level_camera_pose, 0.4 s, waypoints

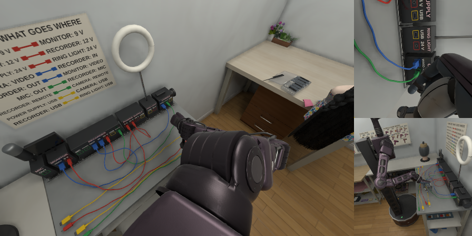R 19 587 427, 34 76 55, -84 -2 54, 12, tips 12 22 105, 13 56 105, 5 36 62, -8 34 55, -18 33 50. Base. Head -59 52. Camera 697, 0 79 61, 100 0 0
R505647357534576555416498554012t500500500i500500500m500500500r500500500l500500500 B500500500 E500500

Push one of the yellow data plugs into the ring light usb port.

R515648359546577545432498573011m500500499
